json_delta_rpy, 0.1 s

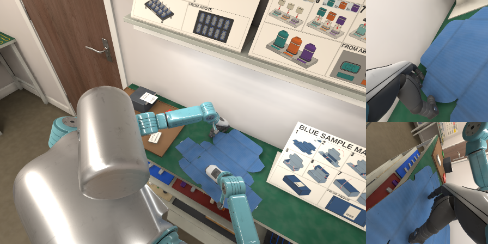R 478 -78 844, 49 1 -87, 1 100 1, 69, tips 15 -12 122, 15 101 125, 6 43 74. L 666 77 832, -10 2 -99, -97 21 10, 30, tips 15 -16 107, 16 -78 107, 6 -44 74. Base. Camera 17 -292 1741, 48 46 -75, 72 -69 3

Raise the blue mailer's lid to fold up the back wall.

{"right": {"grip": 0.56}, "left": {"position": {"x": -1.9, "y": -0.7, "z": -0.8}}}
